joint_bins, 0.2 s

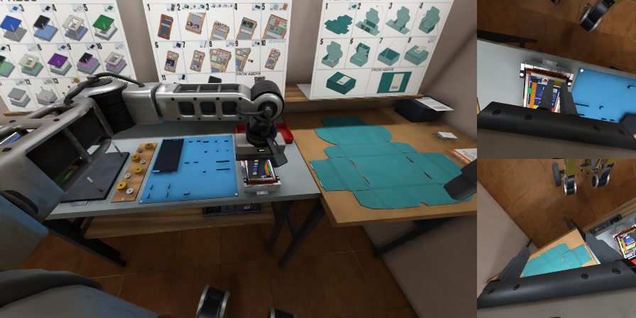R joints 122 69 -86 126 -60 109 -117, 295 -260 246, 0 0 -100, 0 100 0, 110. L joints 85 24 -88 99 -95 92 -85, 419 55 53, -1 3 -100, -34 94 3, 13. Torso joints 355. Base. Head 15 45. Camera 119 21 407, 68 18 -71, 26 -97 0

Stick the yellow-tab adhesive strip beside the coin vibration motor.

128 128 128 128 128 128 128 255 128 126 127 126 127 128 129 25 128 128 128 128 128 128
